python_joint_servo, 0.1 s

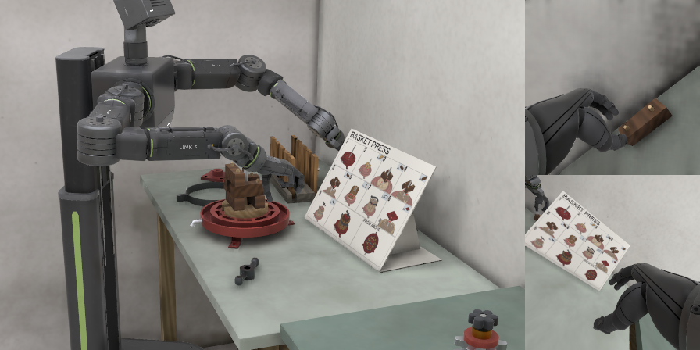R joints 84 90 -89 117 90 -34 4, 491 -330 229, 20 19 -96, 89 38 26, 59, tips 12 4 105, 20 75 105, 6 75 106, -9 34 55, -18 33 50. L joints 90 42 -121 72 49 -45 87, 669 341 79, 10 5 -99, -89 -44 -11, 33, tips 13 -16 105, 20 -62 105, 6 -62 106, -8 -34 55, -18 -33 50. Torso joints 698. Base. Camera 625 -2110 847, -10 95 -31, 99 11 1
right.servo_j([1.467, 1.565, -1.548, 2.037, 1.573, -0.585, 0.061])
right.gripper.move(0.059)
right.move_thumb(0.012, 0.004, 0.105)
right.move_index(0.020, 0.075, 0.105)
right.move_middle(0.006, 0.075, 0.106)
right.move_ring(-0.009, 0.034, 0.055)
right.move_little(-0.018, 0.033, 0.050)
left.servo_j([1.570, 0.725, -2.110, 1.253, 0.851, -0.784, 1.521])
left.gripper.move(0.033)
left.move_thumb(0.013, -0.016, 0.105)
left.move_index(0.020, -0.062, 0.105)
left.move_middle(0.006, -0.062, 0.106)
left.move_ring(-0.008, -0.034, 0.055)
left.move_little(-0.018, -0.033, 0.050)
torso.move(0.698)
base.move(0.000, 0.000, 0.000)

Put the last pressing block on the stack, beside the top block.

right.move_little(-0.018, 0.033, 0.049)
left.servo_j([1.563, 0.723, -2.109, 1.251, 0.842, -0.782, 1.529])
